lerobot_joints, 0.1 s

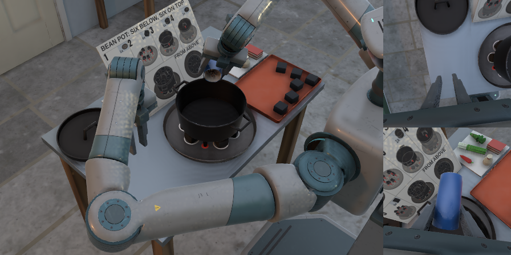R joints 116 15 -105 116 -96 84 -24, 576 -21 167, 45 -13 -88, -75 -58 -30, 59. L joints 102 63 -83 114 102 -104 53, 514 364 184, 1 0 -100, -1 -100 0, 29. Torso joints 570. Base. Camera -74 797 1040, 45 -50 -74, -74 -67 0
{"right_j1.pos": 116.5, "right_j2.pos": 14.5, "right_j3.pos": -104.7, "right_j4.pos": 115.9, "right_j5.pos": -95.7, "right_j6.pos": 84.0, "right_j7.pos": -24.0, "right_grip.pos": 46, "left_j1.pos": 102.2, "left_j2.pos": 62.8, "left_j3.pos": -82.7, "left_j4.pos": 114.4, "left_j5.pos": 102.5, "left_j6.pos": -103.5, "left_j7.pos": 53.1, "left_grip.pos": 23, "t1.pos": 570.0, "forward.pos": 0.0, "left.pos": 0.0, "turn_left.pos": 0.0}

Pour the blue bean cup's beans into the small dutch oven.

{"right_j1.pos": 118.9, "right_j2.pos": 7.5, "right_j3.pos": -108.1, "right_j4.pos": 116.5, "right_j5.pos": -98.2, "right_j6.pos": 89.5, "right_j7.pos": -19.5, "right_grip.pos": 38, "left_j1.pos": 102.2, "left_j2.pos": 62.8, "left_j3.pos": -82.7, "left_j4.pos": 114.5, "left_j5.pos": 102.4, "left_j6.pos": -103.5, "left_j7.pos": 53.1, "left_grip.pos": 23, "t1.pos": 570.0, "forward.pos": 0.0, "left.pos": 0.0, "turn_left.pos": 0.0}
